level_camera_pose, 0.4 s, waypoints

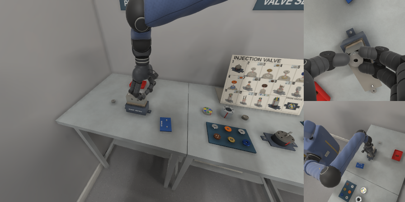R -43 359 468, -1 100 0, -70 0 -71, 14, tips 0 -19 158, 15 16 159, -15 18 160. Base. Head 3 40. Camera 478, 0 65 76, 100 0 0
R489590367499600500430500429014t500500500i500500500m500500500 B500500500 E500500

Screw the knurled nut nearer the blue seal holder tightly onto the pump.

R489590367500600500400500496000t500506497i500498499m500494497 E501500
